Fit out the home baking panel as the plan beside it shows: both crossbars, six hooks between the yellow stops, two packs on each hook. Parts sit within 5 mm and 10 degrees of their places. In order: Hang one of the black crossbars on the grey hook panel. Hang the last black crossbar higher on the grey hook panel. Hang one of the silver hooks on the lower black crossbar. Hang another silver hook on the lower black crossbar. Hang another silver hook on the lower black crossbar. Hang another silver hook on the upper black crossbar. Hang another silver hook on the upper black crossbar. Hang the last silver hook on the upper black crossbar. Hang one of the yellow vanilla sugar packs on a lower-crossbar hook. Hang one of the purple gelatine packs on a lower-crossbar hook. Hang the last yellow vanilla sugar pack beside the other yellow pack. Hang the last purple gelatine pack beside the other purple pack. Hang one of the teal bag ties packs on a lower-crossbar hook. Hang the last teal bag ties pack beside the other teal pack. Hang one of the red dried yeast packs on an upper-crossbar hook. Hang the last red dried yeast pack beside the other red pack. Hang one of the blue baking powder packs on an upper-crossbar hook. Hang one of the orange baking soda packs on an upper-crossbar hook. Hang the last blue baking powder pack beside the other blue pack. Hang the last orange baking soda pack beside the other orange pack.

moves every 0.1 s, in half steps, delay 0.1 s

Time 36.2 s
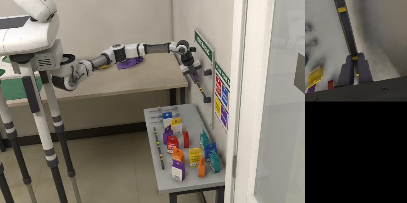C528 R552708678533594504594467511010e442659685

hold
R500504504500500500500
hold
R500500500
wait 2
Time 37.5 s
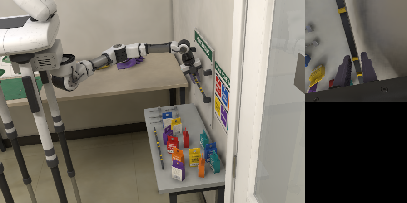C528 R552708678531595503594469511020e443659684

R506498501501500490500
R508498503500500486500
R506498503502500484500
R506500499501500488500
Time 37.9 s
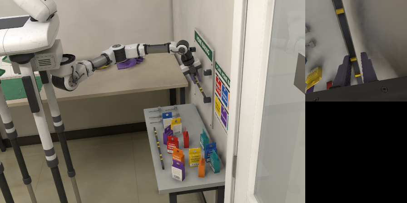C528 R553708678536593504593464511020e441660686

R504500500501500492500
R504500500
hold
hold
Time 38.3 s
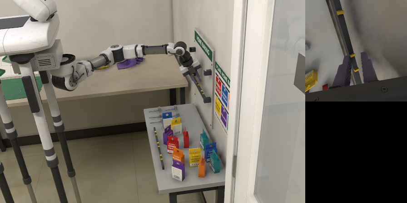C528 R553708678542591505590458511020e439661688

R492482499
R480462498500500500510
R459448495e465472524
R444454489e457470529
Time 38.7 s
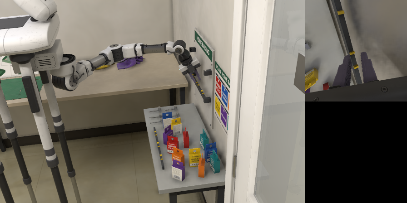C528 R552704678542591505590458511020e437659689

R440482471498500504500e463480525
R444516452497500508500
R444540434497500512500
R439550425498500516500
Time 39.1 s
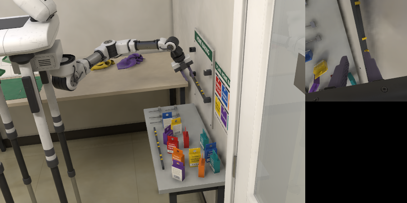C528 R540700672540592505591460511030e430656694

R436554419498500516500e498508502
R436554417498500516500
R436554417498500516500
R436554417498500516500
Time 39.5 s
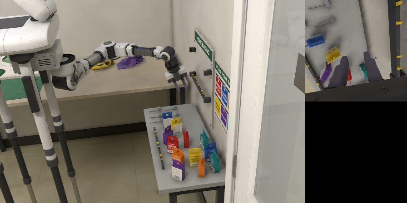C528 R528710656530595504595470512030e429658695

R436554419498500516500e513516492
R436552419498502514500e519514488
R436552419498502516500e522516485
R436552419498500516500e524524483
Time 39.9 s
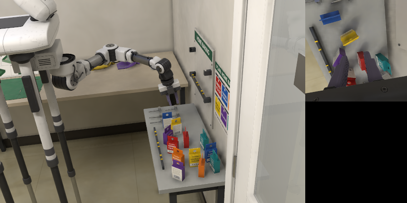C528 R515721639520598502597480512030e431661693

R436552417498500516500e530522478
R436552419498500514500
R438550421498500514500
R443546426498500514500
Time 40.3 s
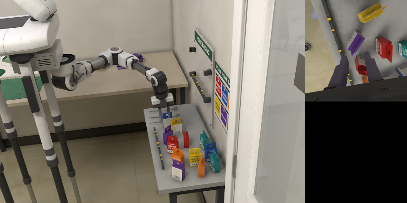C528 R502733622509600501599491512030e437666689

R455538441499500512500
R469526459499500508500
R483512480
hold
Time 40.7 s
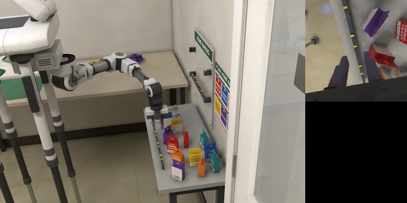C528 R493741609501600500599499512030e442672684

R500500500
hold
hold
hold
R502520500e503504496
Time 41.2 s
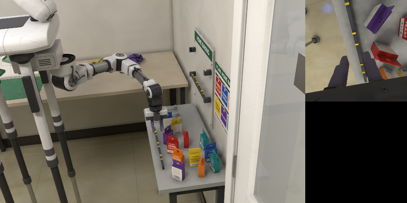C528 R492741608501600500599499512030e443672684

R502542502502500500500e503512496
R502558502e503524494
R500562500e501530494
R500564500
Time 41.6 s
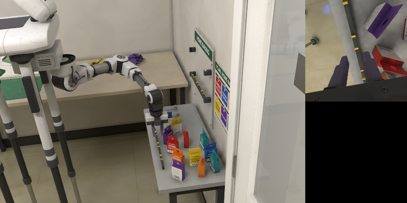C528 R492748608501600501599499512030e443675683

R500564500
R500562500
R500556500
R500546500
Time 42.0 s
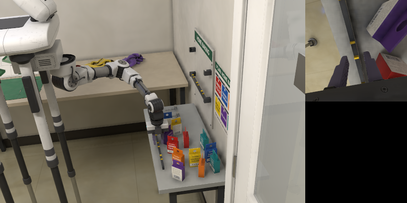C528 R493763608501600501599499512030e443682682

R500534500
R500516500
hold
R500500500
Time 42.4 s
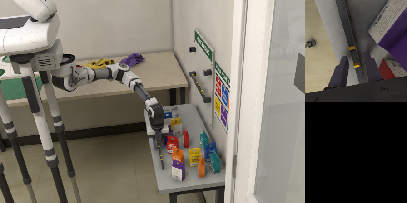C528 R493769608501600501599499512030e443686681

R500500500500500500470
hold
R500500500
hold
hold
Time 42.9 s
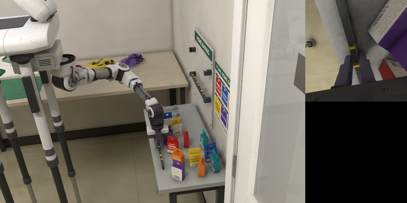C528 R493769608501600501599499512015e443686681

hold
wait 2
R500480500e502482504
R500454500
R500424500
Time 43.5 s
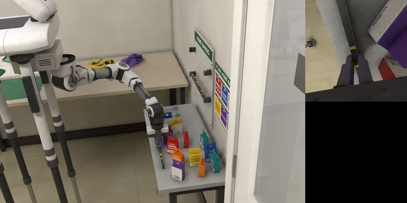C528 R493766608501600501599499512010e443685681

R502406502
R505396507e498446514
R510394515500500498500e496438515
R517396524502500496500
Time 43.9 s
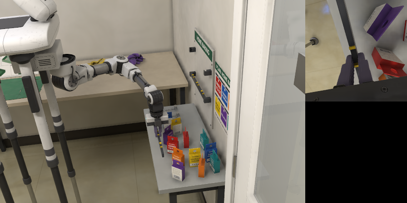C528 R493747609501600501599499512010e443676683

R524400533501500494500
R529406545501500494500
R534412552501500492500
R539414558501500490500e474454519
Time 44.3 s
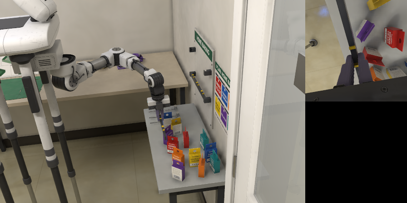C528 R498727617505600501599494512010e439665687

R539416558501500490500e472454519
R539416558501500490500e477456513
R539416558501500490500e475460513
R541416560501500490500
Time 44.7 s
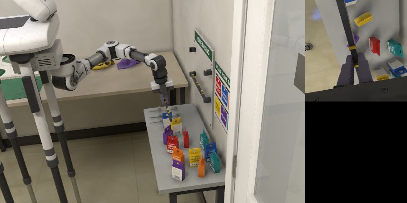C528 R506709629512599502599487512010e434656691

R541416560503500490500
R539416558503500490500
R539416558503498490500e486464502
R539416560501498490500e488462499
